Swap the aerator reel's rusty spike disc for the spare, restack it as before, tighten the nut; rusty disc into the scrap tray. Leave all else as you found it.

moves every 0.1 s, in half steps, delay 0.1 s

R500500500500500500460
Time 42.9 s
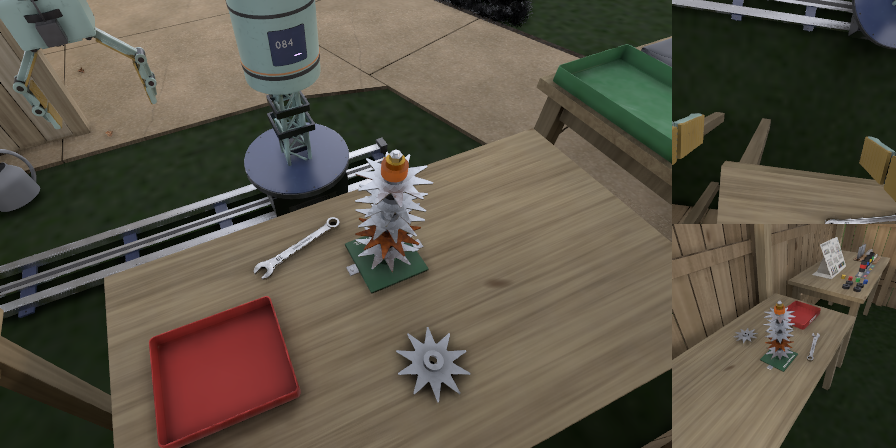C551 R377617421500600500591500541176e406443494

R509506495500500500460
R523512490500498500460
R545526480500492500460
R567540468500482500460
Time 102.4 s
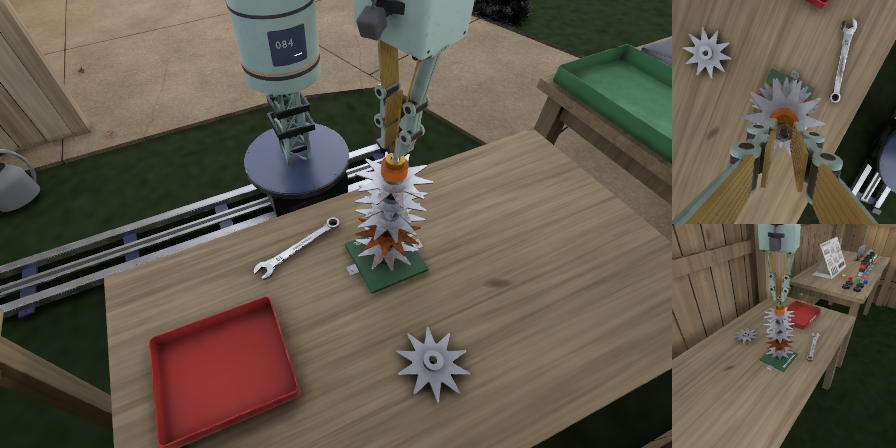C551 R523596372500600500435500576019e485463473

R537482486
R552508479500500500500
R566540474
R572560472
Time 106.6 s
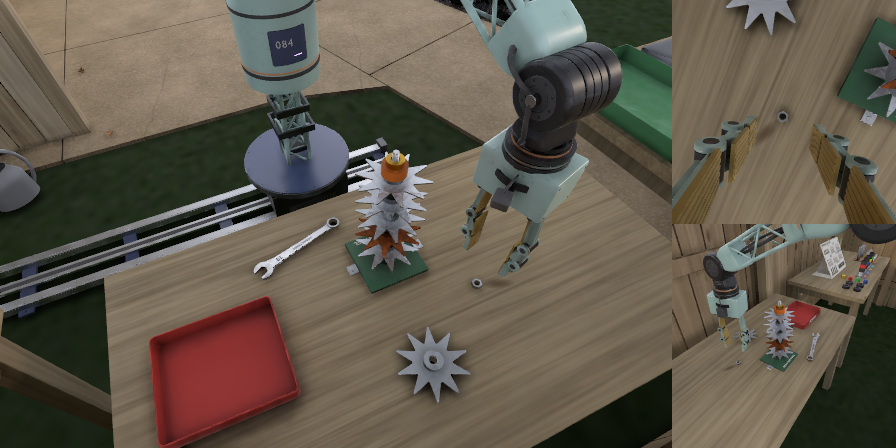C551 R568648355501600499435501576068e517521451

R478392507
R475394510
R469394512
R464396516
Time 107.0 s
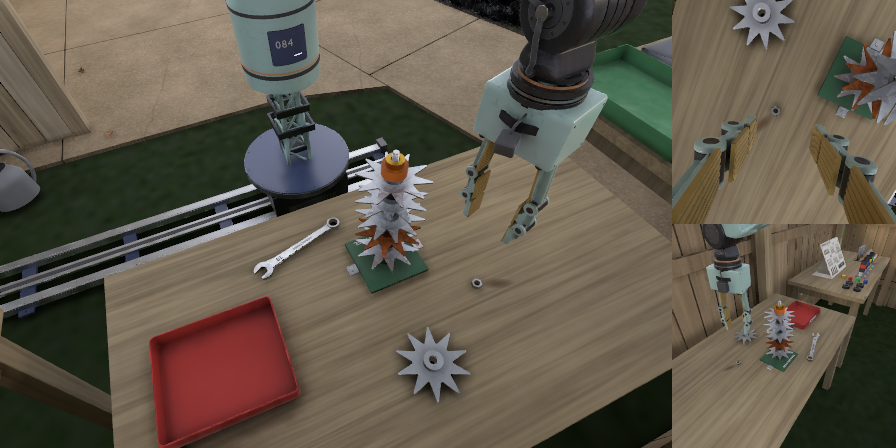C551 R562622357501600499435501576068e510500458

R455400517
R448404521
R436414525
R425422528
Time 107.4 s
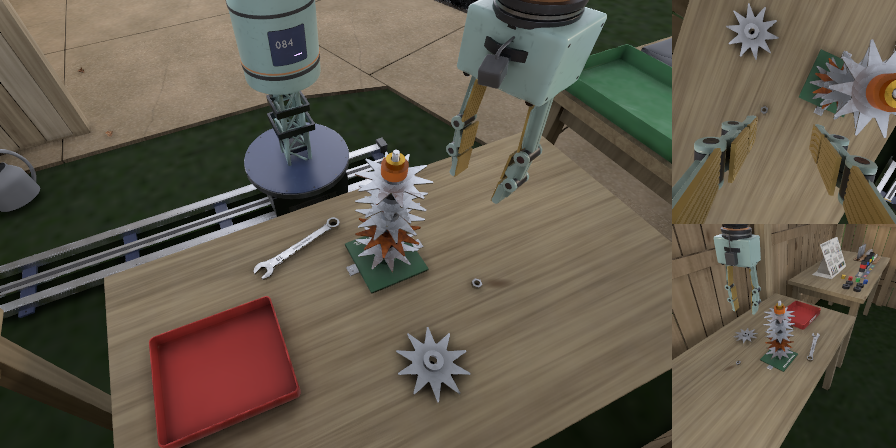C551 R551601361501600499435502576068e502482464

R416438533
R409458533
R410486535
R419516530
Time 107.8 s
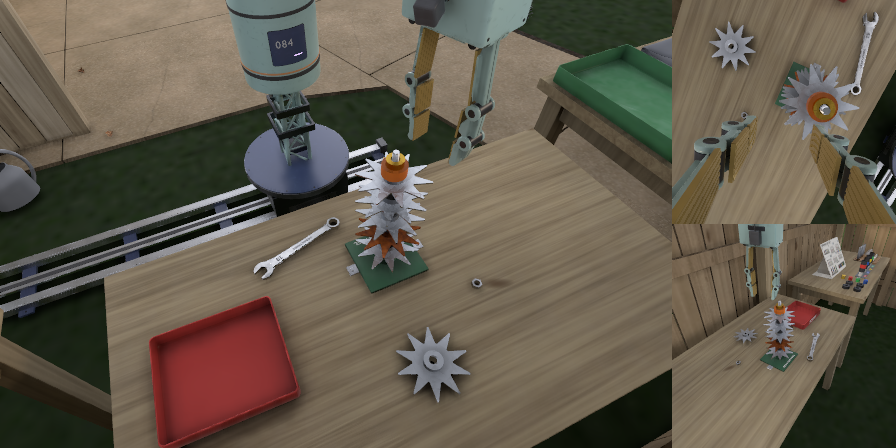C551 R532592368501600499435502576068e490466472

R439546523
R458564515
R481568508
R494556502
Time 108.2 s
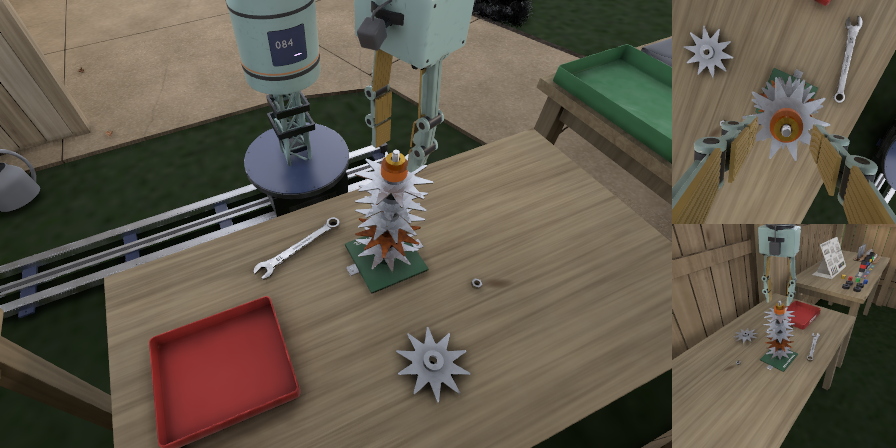C551 R523602372501600500435501576068e486465472

R500540500
R500524500
hold
R500502500
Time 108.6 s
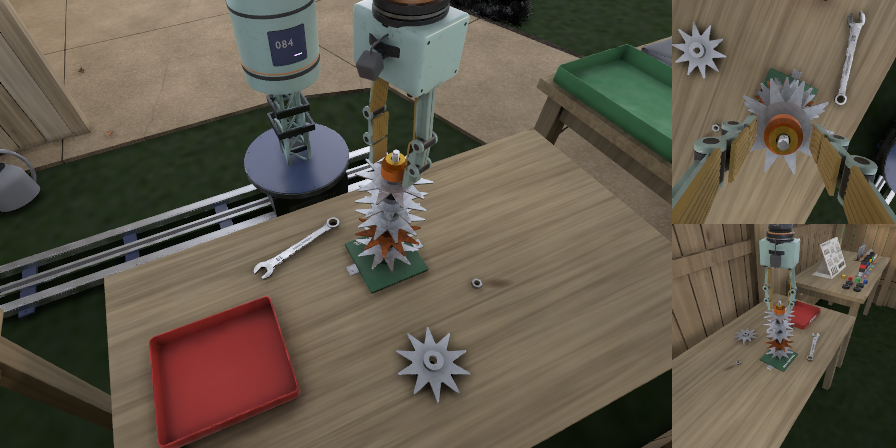C551 R523610372500600500435500576068e487468469

hold
R500500500500500500466
hold
hold
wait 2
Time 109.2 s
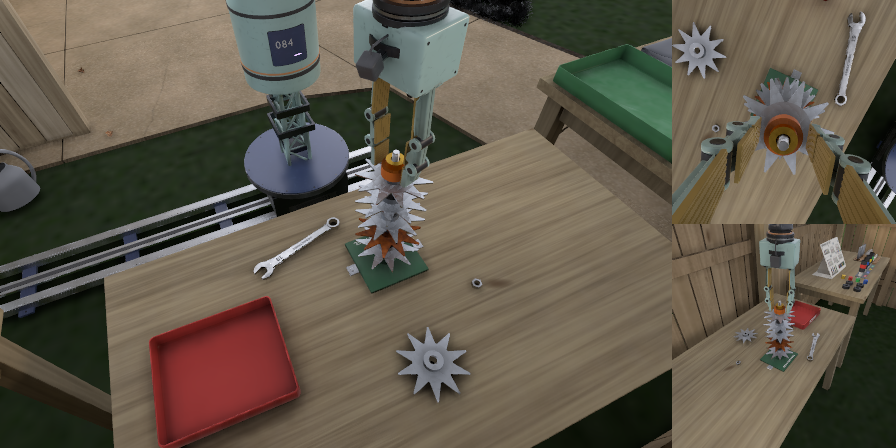C551 R523610372500600500435500576045e487468469

hold
hold
hold
R500486500
R500470500
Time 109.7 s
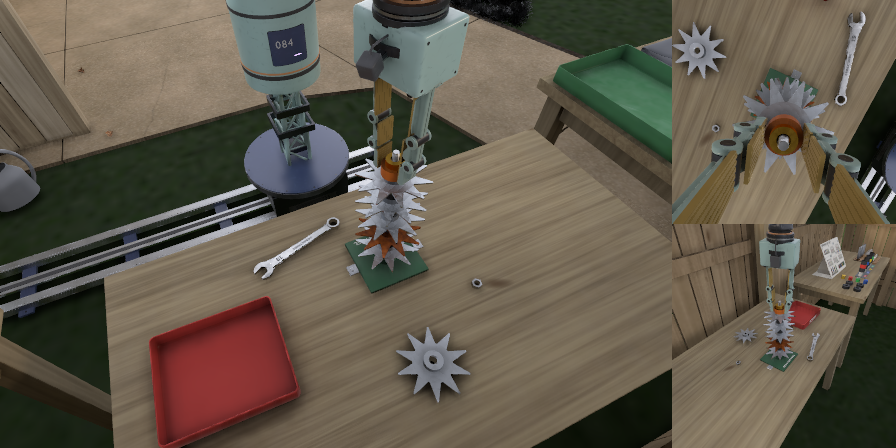C551 R523610372500600500435500576045e487468469

R500442500
R502424499
R502428503
R505450506
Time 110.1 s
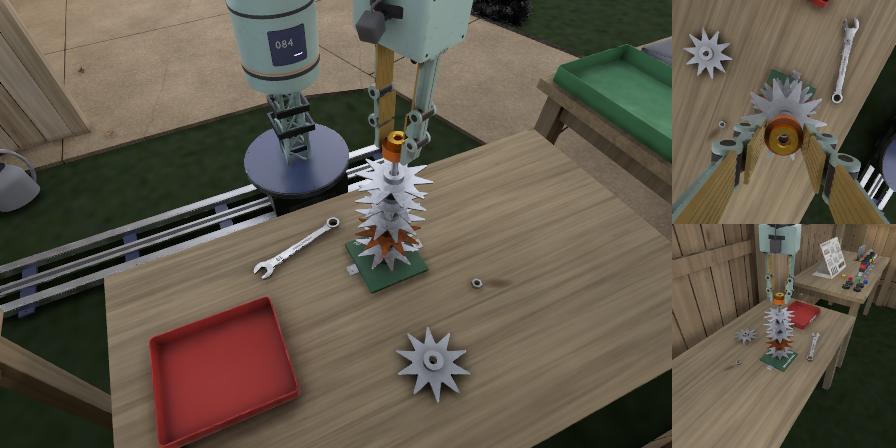C551 R523597372500600500435501576045e486464473

R514472512
R523490523
R534516534
R543534542
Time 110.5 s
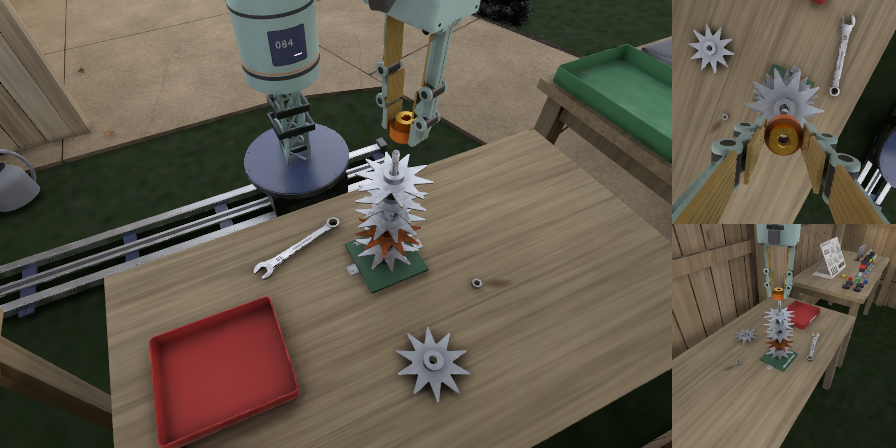C551 R527592376500600500435500576045e486460476

R550550547
R554562552
R552572553
R552576553
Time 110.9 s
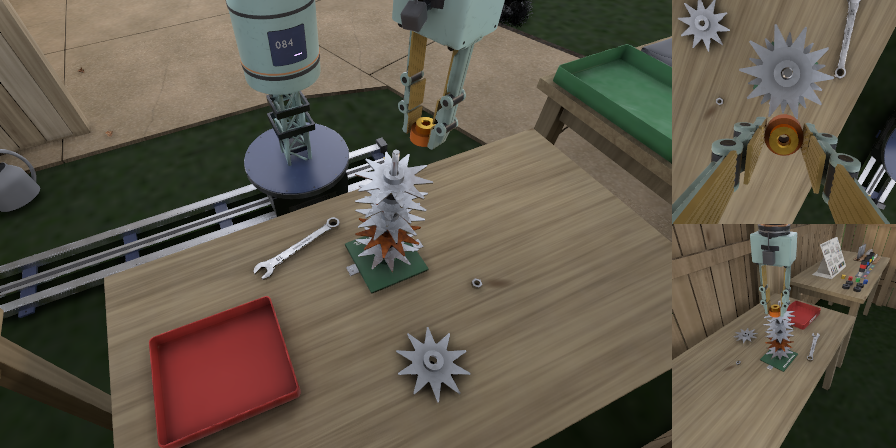C551 R539606388499600500435500576045e495461479

R552580550
R551584549
R549586550
R548584549
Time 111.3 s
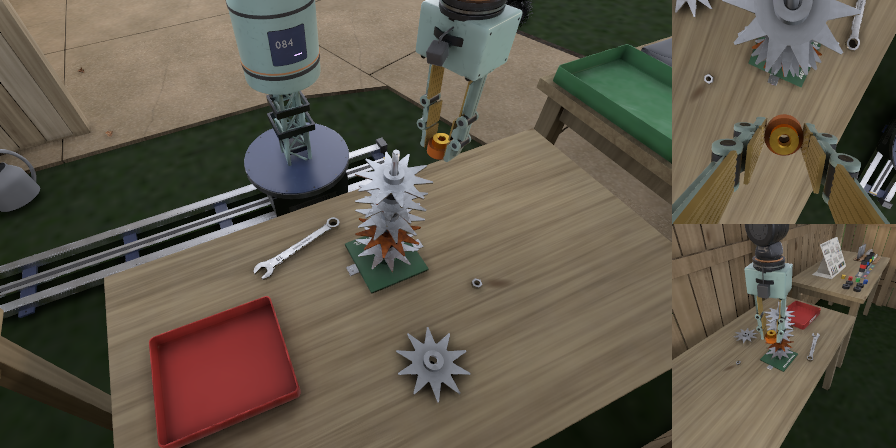C551 R550624399499600500436500576045e505466479

R547586547
R543586545
R541586542
R538586539
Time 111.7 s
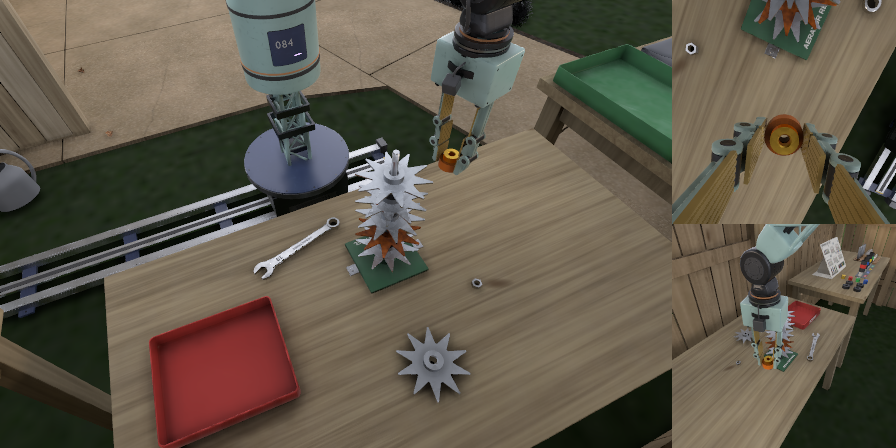C551 R559643408499600500436500576045e515474478

R537586537
R534584534
R529584528
R524584524
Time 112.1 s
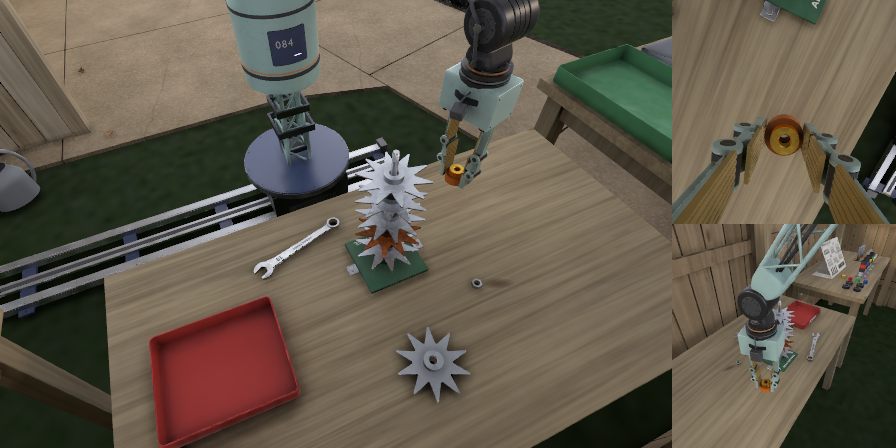C551 R566660415499600500435499576045e522482476

R515572516
R509556508
R502536503
R501522502
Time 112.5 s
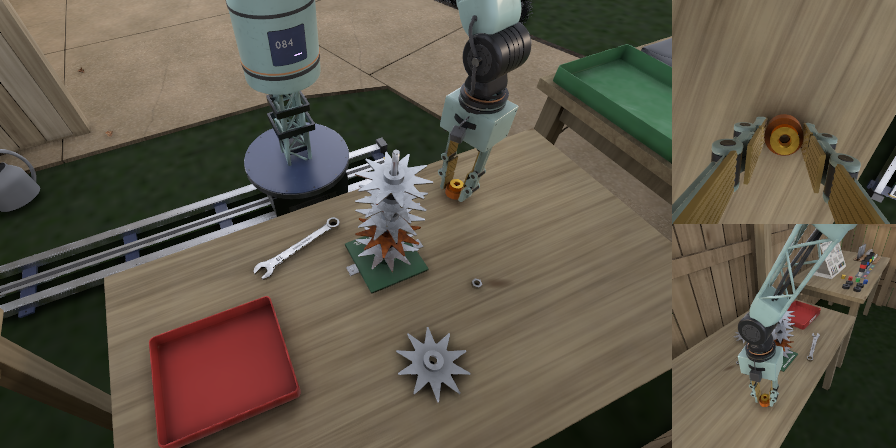C551 R569675418500600500435500576045e528493473

R498510501
hold
hold
R500502500500500500523
hold
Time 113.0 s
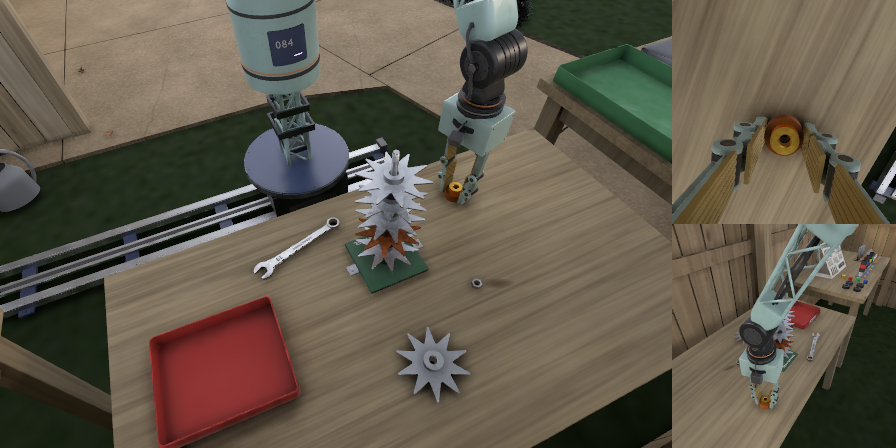C551 R569676418500600500435500576045e529495472

hold
hold
hold
hold
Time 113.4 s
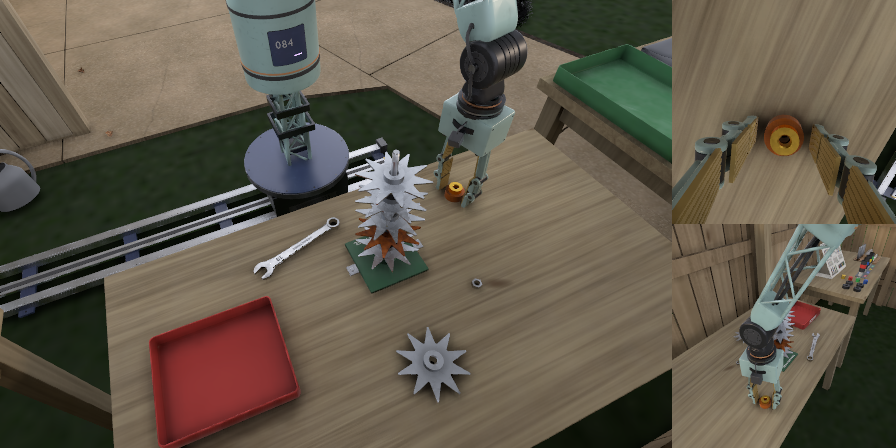C551 R569677418500600500435500576068e529495472

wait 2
R500482500500500500490
R499460498
R495428494
R487408487
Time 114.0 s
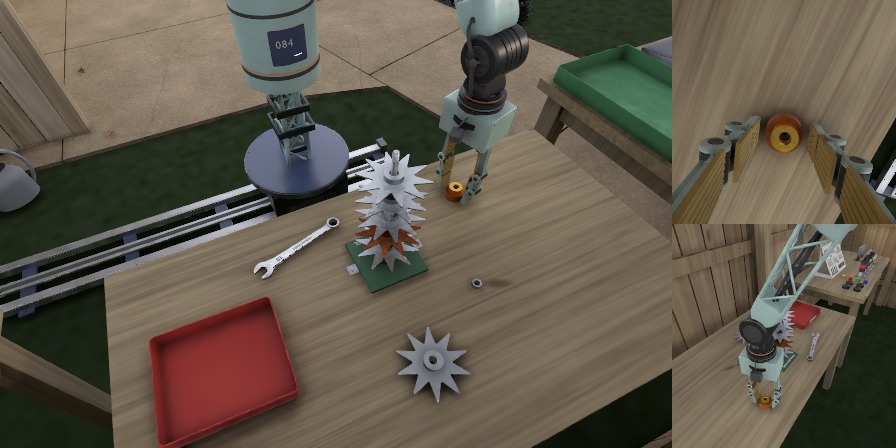C551 R569671418500600500435500576058e526489474

R478396479
R471396469501500502500
R463402463
R457404458
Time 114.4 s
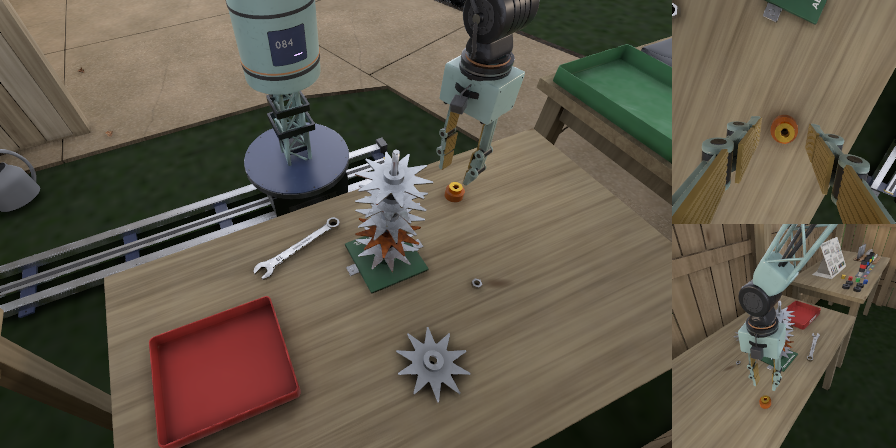C551 R565652414501600499435501576058e520478478

R453408453
R451412450
R448416447
R444420445
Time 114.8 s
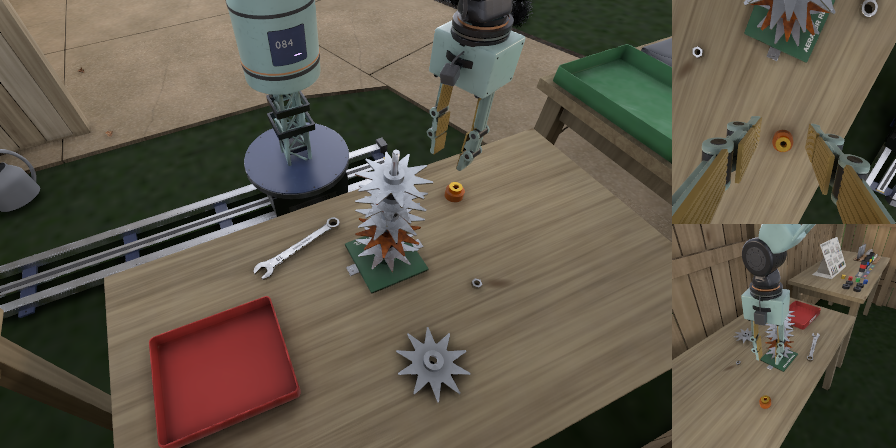C551 R555631404501600500435501576058e509468480

R442424442
R439428439
R435434437
R434438435
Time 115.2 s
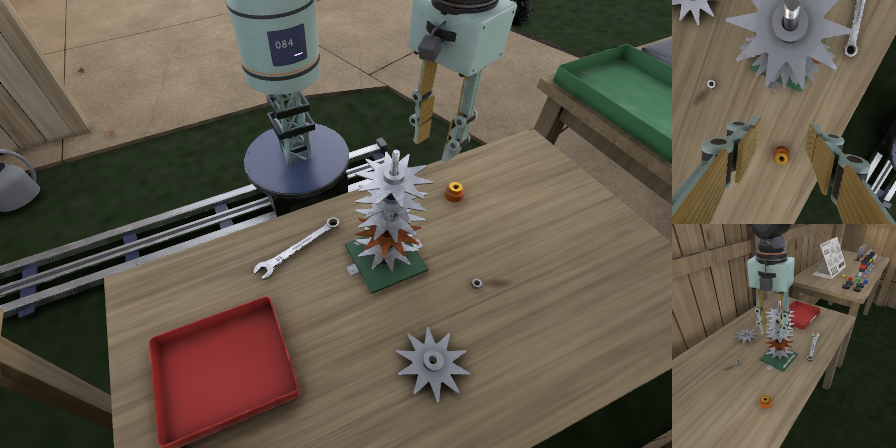C551 R543615392501600500435500576058e498463479

R433450433
R434466432
R446496444
R461520460
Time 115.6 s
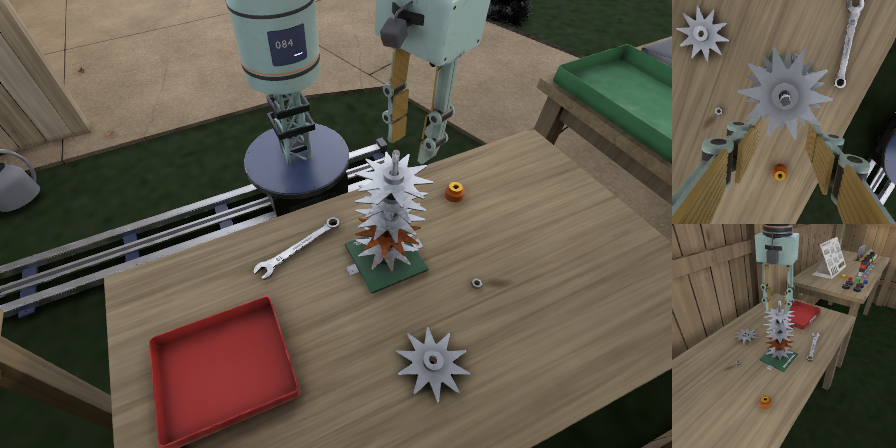C551 R528603378501600501435500576058e489464474

R478540479
R493548491
R499540498
R500526500
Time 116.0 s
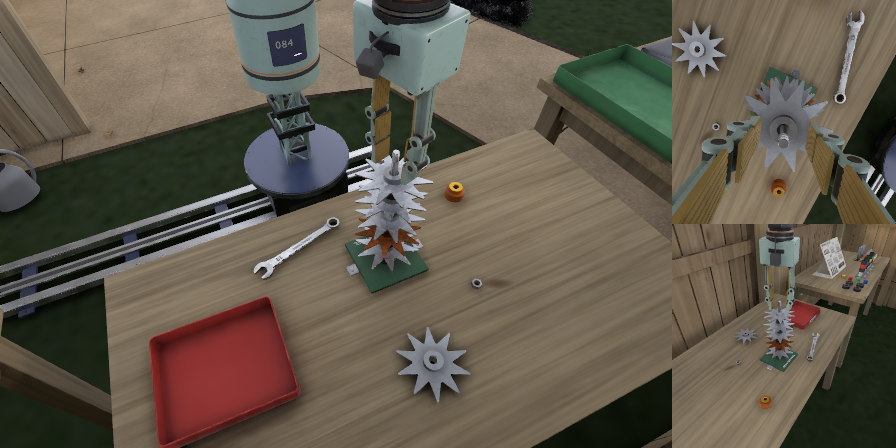C551 R523610372500600501435499576058e487469469

hold
hold
R500500500
R500502500500500500466
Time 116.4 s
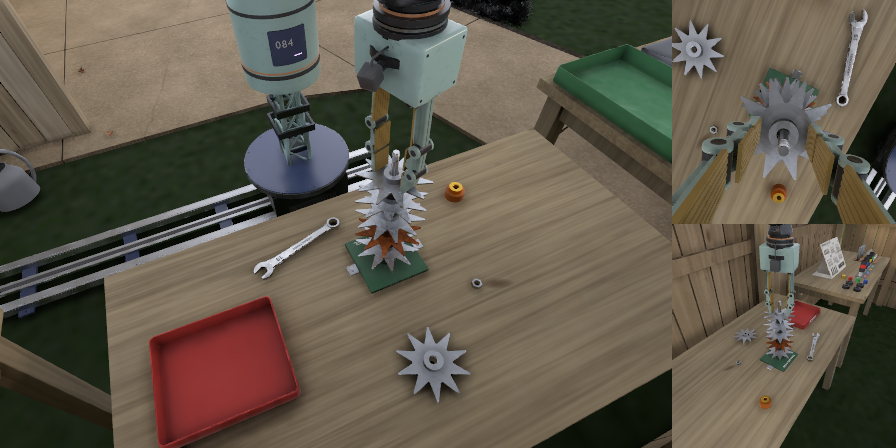C551 R523613372500600500435500576058e487470468

hold
hold
hold
hold
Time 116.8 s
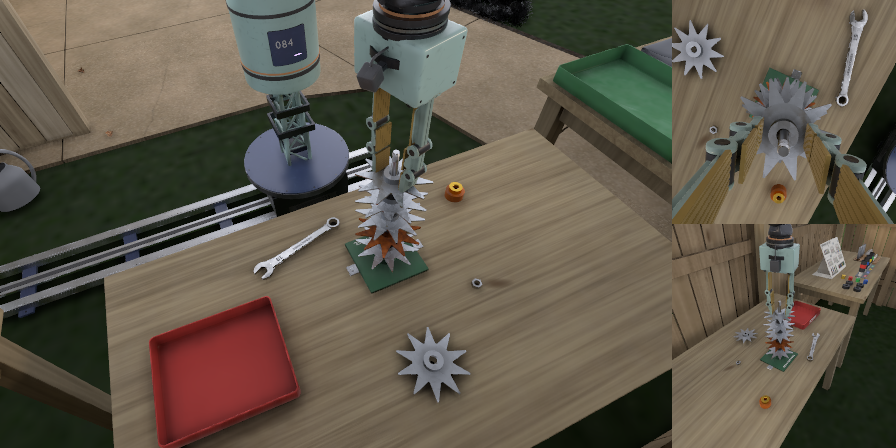C551 R523613372500600500435500576046e487470468

hold
hold
hold
R500482500
R500460500
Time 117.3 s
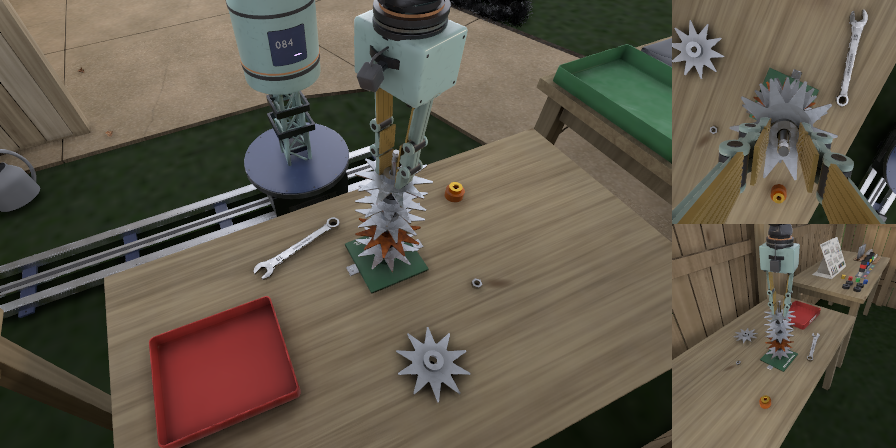C551 R523613372500600500435500576035e487469468

R500426500
R500404500
R501396504
R503408510
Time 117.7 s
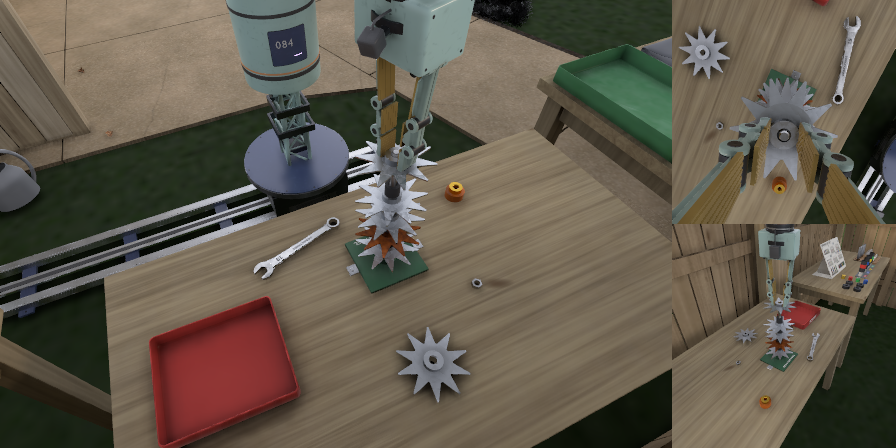C551 R523600372500600500435500576035e486464472

R509438524
R515466542
R521500562
R525530577
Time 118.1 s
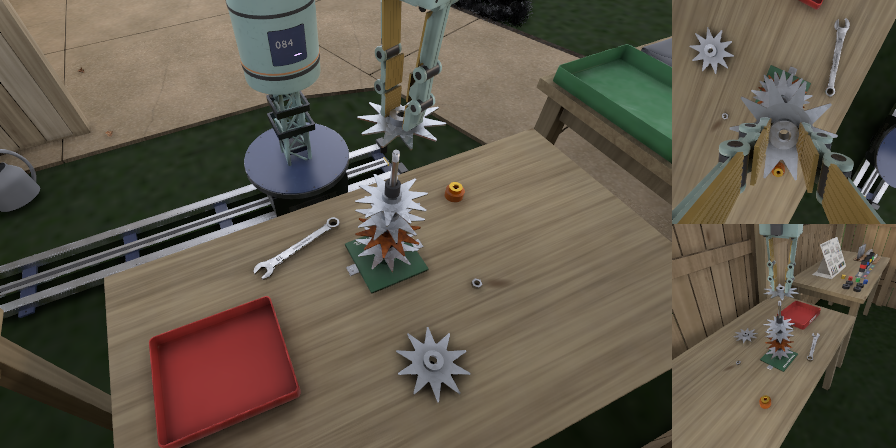C551 R525585377500600500435500576034e485456480

R527556580
R526572576
R523582568
R519588564
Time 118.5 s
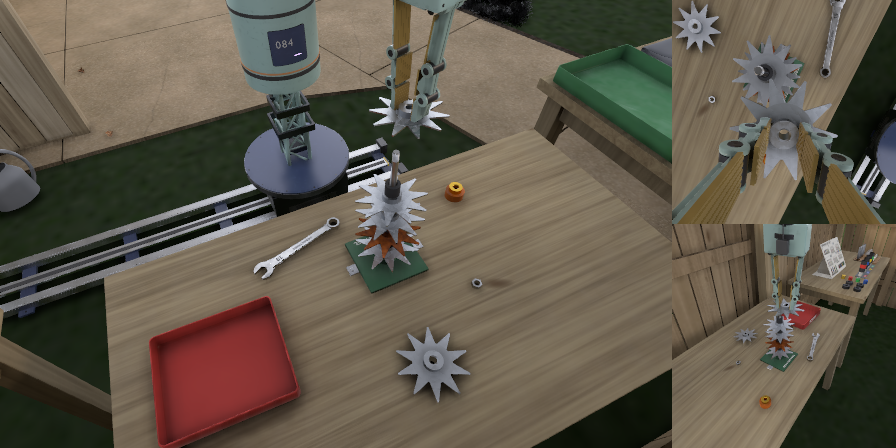C551 R531599396500600499435500576034e490451487

R518592555
R515596549
R513600543
R511604537
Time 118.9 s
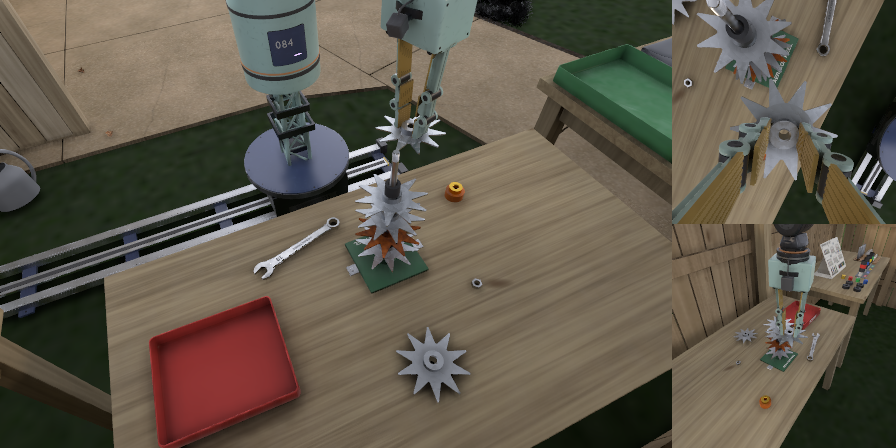C551 R534620407500600500435500576034e496456485

R511604530
R509606524
R506608518
R504608512
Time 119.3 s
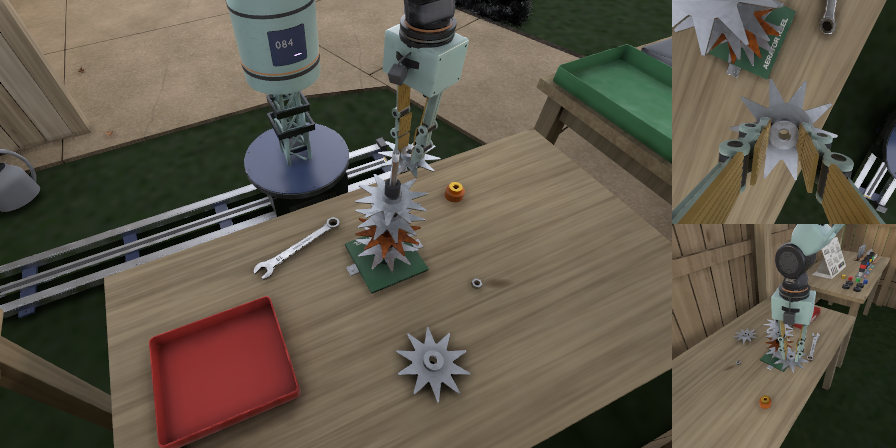C551 R536640413499600501435499576034e501465479

R501604507
R500598503
R500580500
R500560500
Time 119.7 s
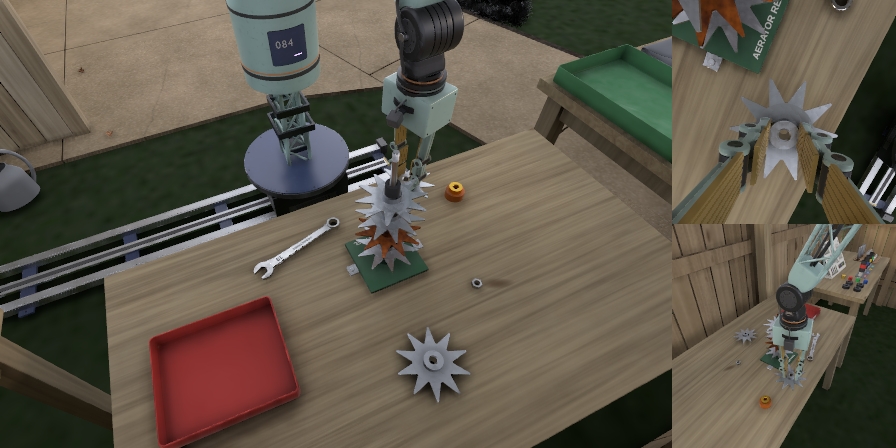C551 R537666415500600501435499576034e508482468

R498536501
R500520500
R498506501
R500502500
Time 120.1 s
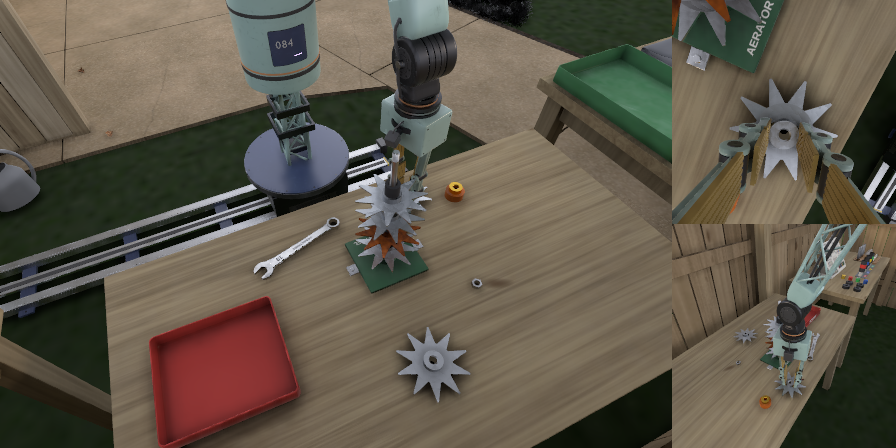C551 R537673415500600500435500576034e509486466

hold
hold
R500502500499500498523
hold
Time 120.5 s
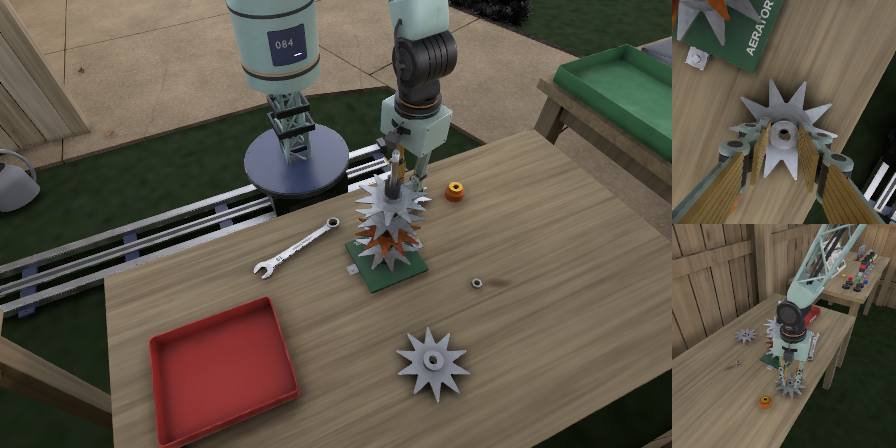C551 R537673415500600500435499576034e509486466

R500502500500500500500
hold
hold
hold
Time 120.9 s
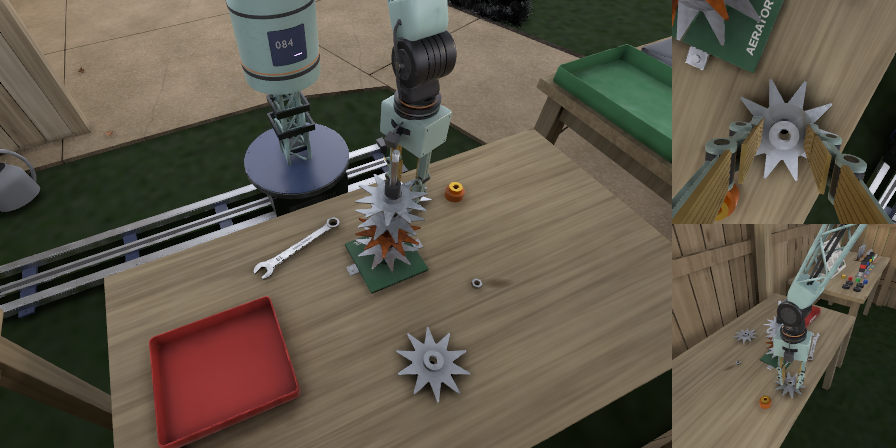C551 R537673415500600500435500576058e509486466

hold
hold
R500484500
R500464500
R500434500
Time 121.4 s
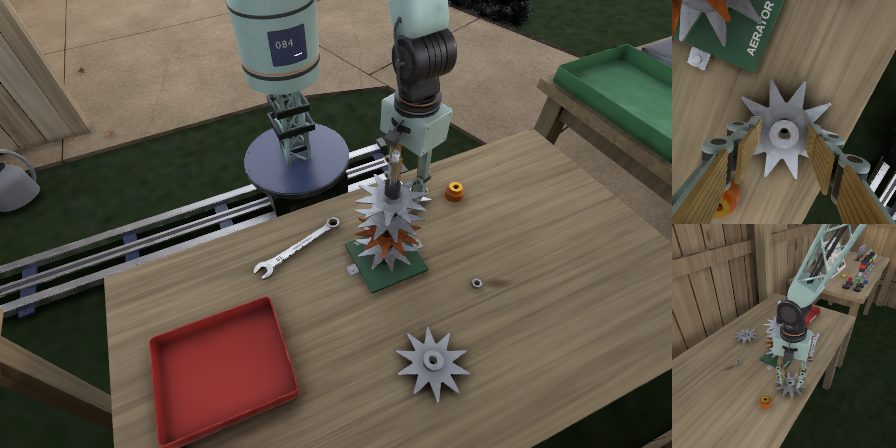C551 R537671415500600500435500576058e509485466

R499412498
R498398494
R496394488
R494396479
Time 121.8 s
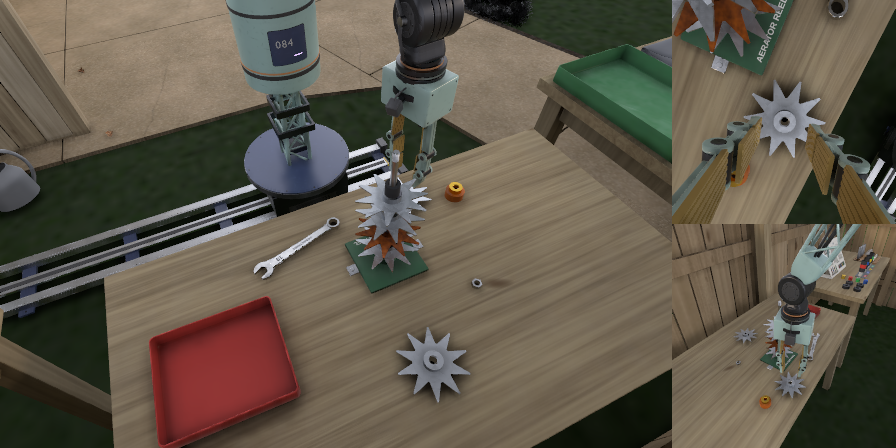C551 R536652414500600499435501576058e505473473

R491396472
R490400465
R488404459
R484406454
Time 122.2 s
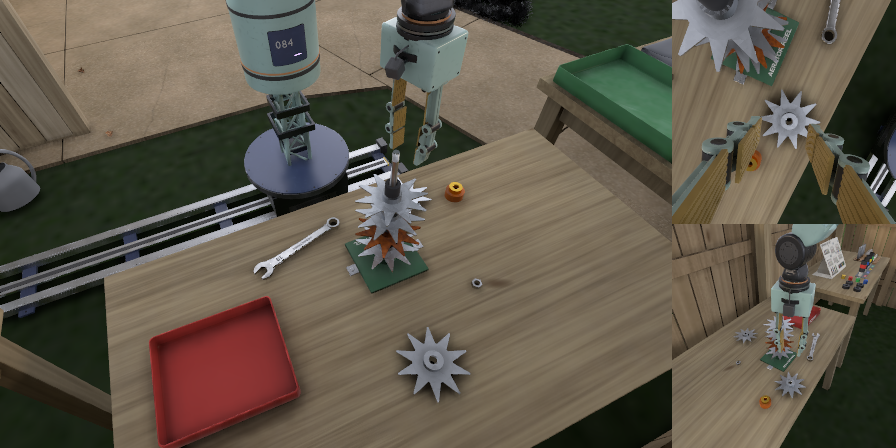C551 R534627406500600500435501576058e496459482

R483408450
R482412445
R482416441
R478420433
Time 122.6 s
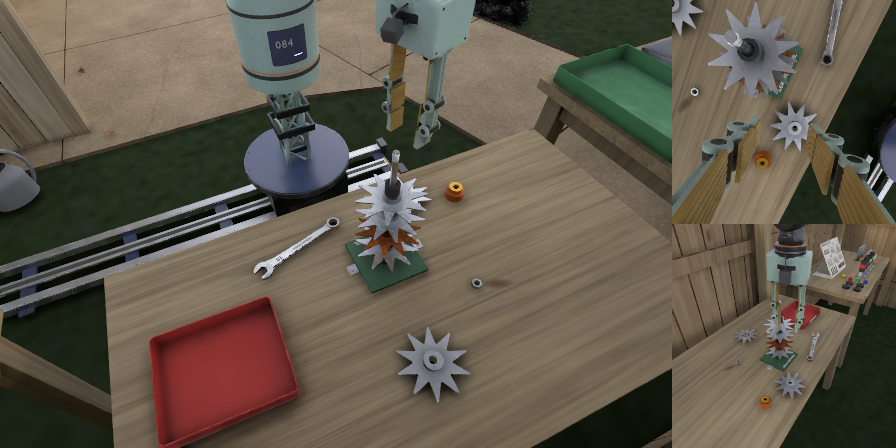C551 R530608395500600500435500576058e490455483

R476426427
R476446424
R476468427
R480500439
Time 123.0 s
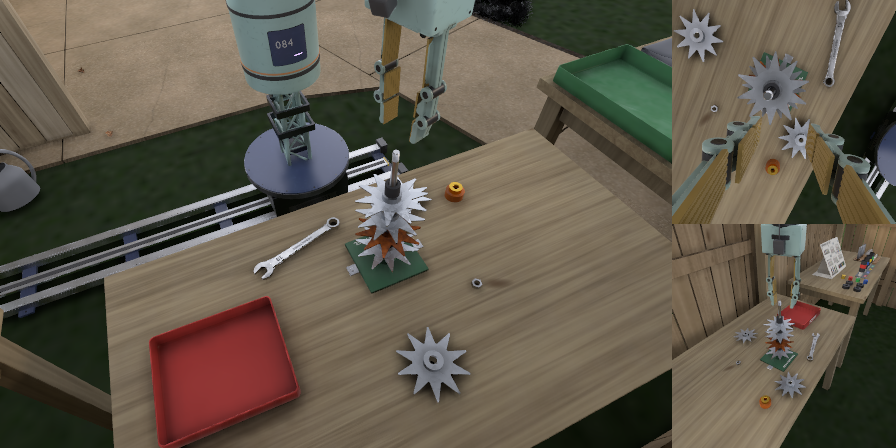C551 R525595380500600501435499576058e486459478

R485530451
R490564467
R495588481
R499596493
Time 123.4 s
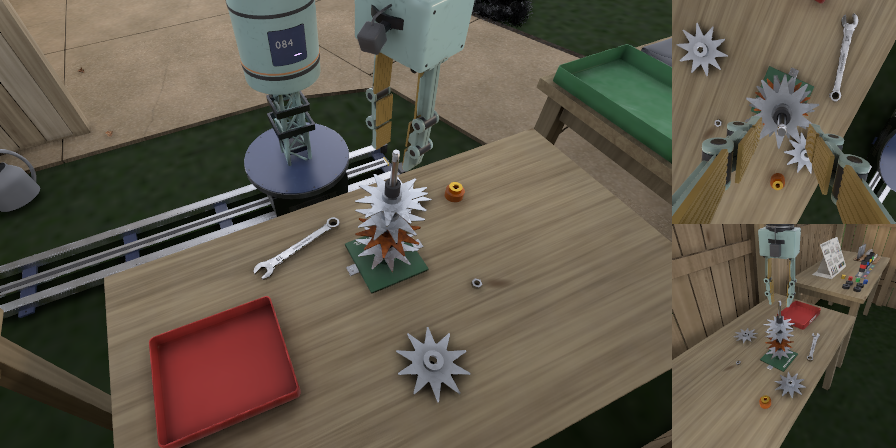C551 R523604373500600501435499576058e486465472

R500592497
R500576500
R500556500
R500536503
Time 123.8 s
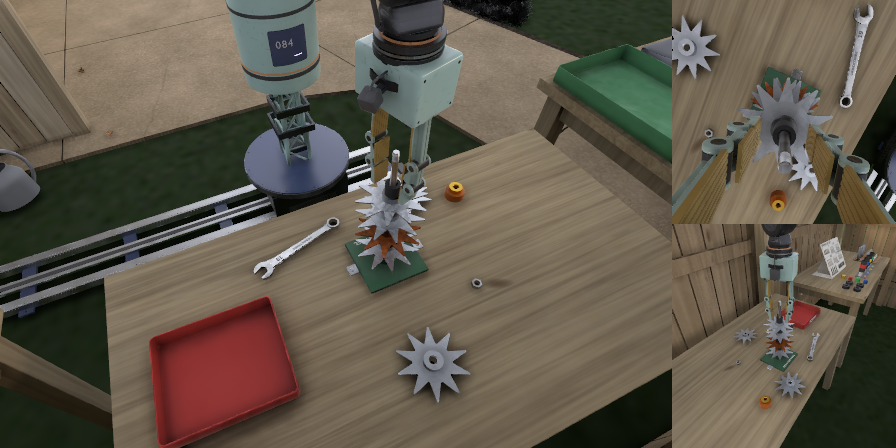C551 R523622372500600501435499576058e488474465

R500522500
hold
hold
hold
R500500500500500500466
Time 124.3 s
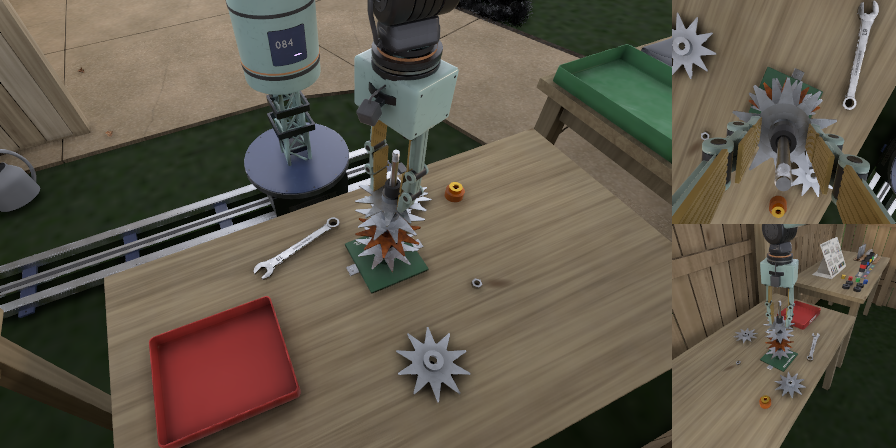C551 R523626372500600500435500576058e489476464

hold
hold
hold
hold
hold
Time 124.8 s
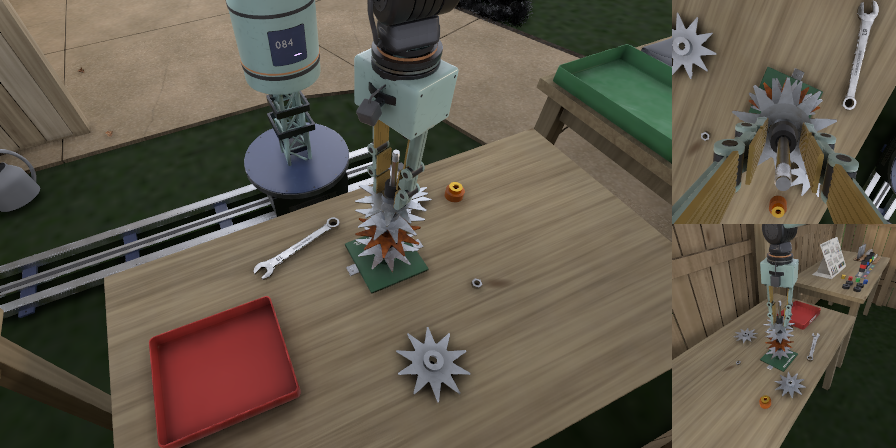C551 R523626372500600500435500576035e489476464

hold
hold
R500488500
R500472500
R500442500
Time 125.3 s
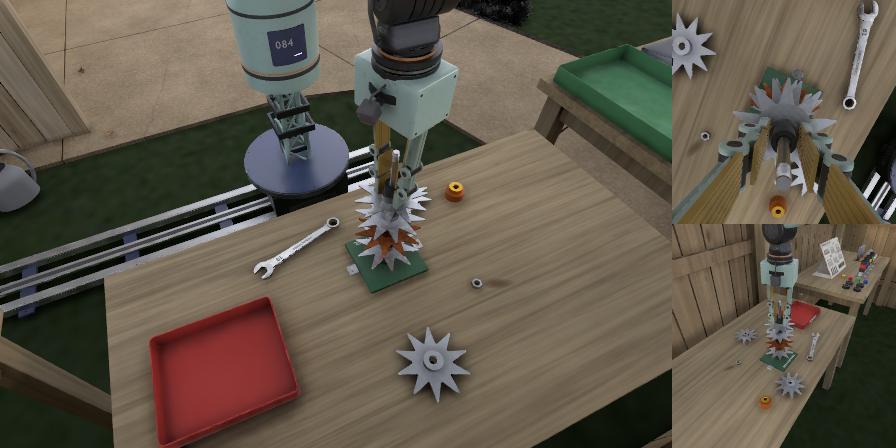C551 R523625372500600500435500576035e489474465

R500418500
R501400502
R501394502
R500398500
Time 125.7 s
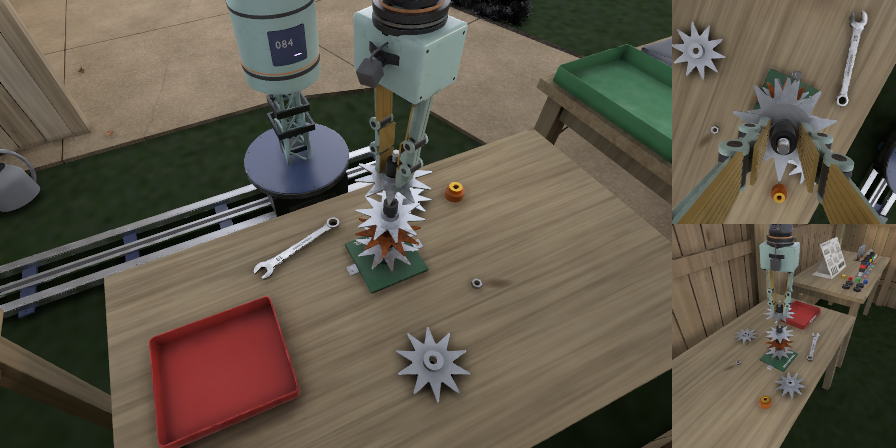C551 R523609372500600499435500576035e487468470

R500406500
R506428501
R514446505
R525468509
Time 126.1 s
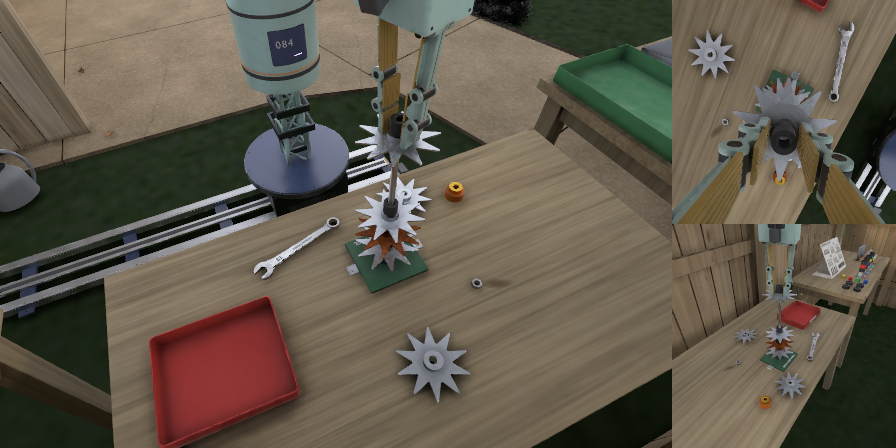C551 R524588372500600500435500576035e485460476

R536480510
R550500515
R560518519
R567540521
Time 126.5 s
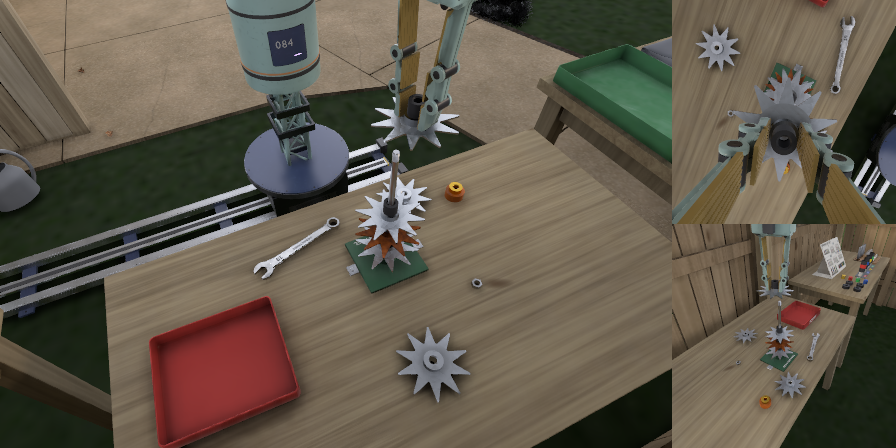C551 R532586375500600500436500576035e491461477

R566554522
R564568521
R563574519
R558582518
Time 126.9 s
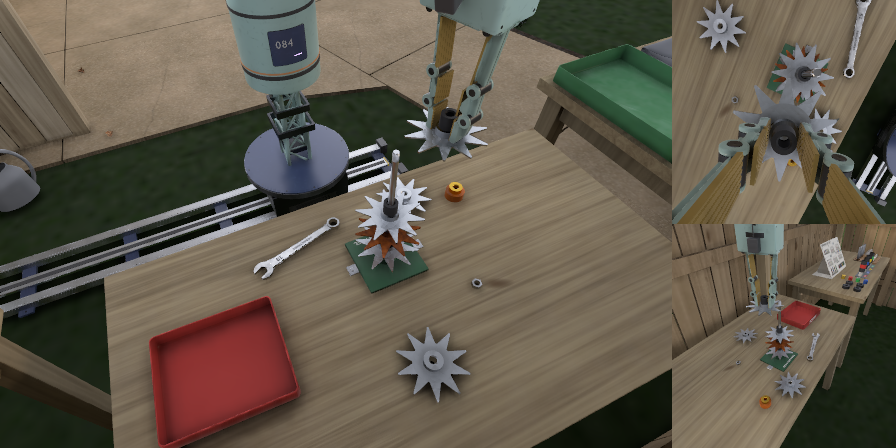C551 R545596379499600500436499576035e498465476

R551584516
R544582514
R537580512
R530582509
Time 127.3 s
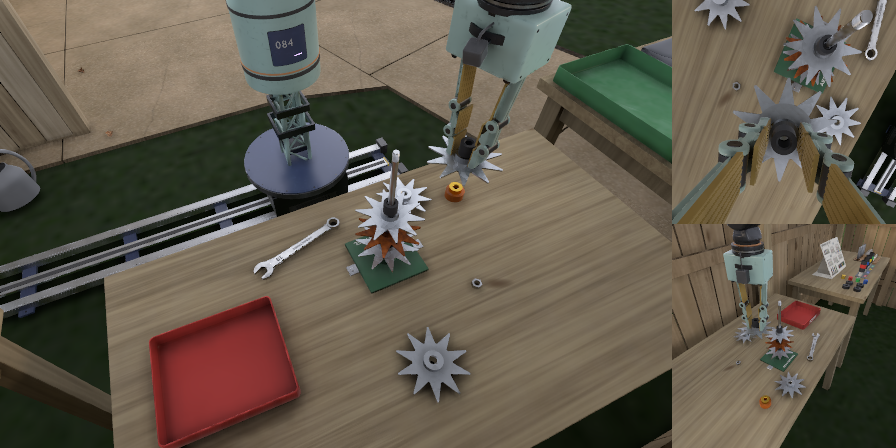C551 R556614383499600501435499576035e507474473

R527580509
R523582507
R518582506
R515582506
